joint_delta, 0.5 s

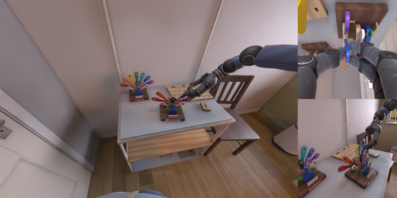R joints 118 55 -122 109 -38 45 -26, 705 -177 926, -16 71 -68, -99 -15 8, 1, tips 0 -12 176, 15 10 178, -15 12 178. Torso joints 512. Base. Camera 139 6 1336, 74 12 -66, 15 -99 -1

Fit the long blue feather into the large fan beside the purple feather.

R496498503502502494505499t500503498i500497499m500497499 B500500500
